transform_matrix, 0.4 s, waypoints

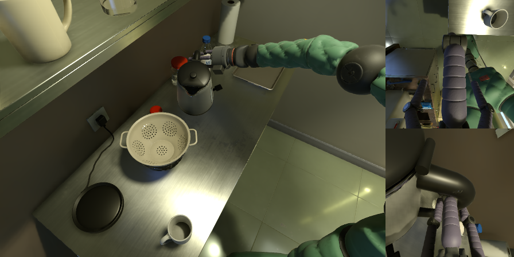R 491 -790 295, 88 -34 -34, 27 -25 93, 34. L 569 35 394, 0 0 -100, 0 -100 0, 102. Camera 476 -74 822, 2 -58 -82, -100 -4 1
right matrix: 0.404 0.266 0.875 0.491 0.905 -0.254 -0.341 -0.790 0.132 0.930 -0.344 0.295; gripper: 0.034
left matrix: 1.000 0.001 -0.002 0.569 0.001 -1.000 0.003 0.035 -0.002 -0.003 -1.000 0.394; gripper: 0.102

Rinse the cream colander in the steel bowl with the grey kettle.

right matrix: 0.448 0.269 0.852 0.570 0.893 -0.104 -0.437 -0.766 -0.029 0.957 -0.287 0.365; gripper: 0.000
left matrix: 1.000 0.001 -0.001 0.568 0.001 -1.000 0.001 0.036 -0.001 -0.001 -1.000 0.395
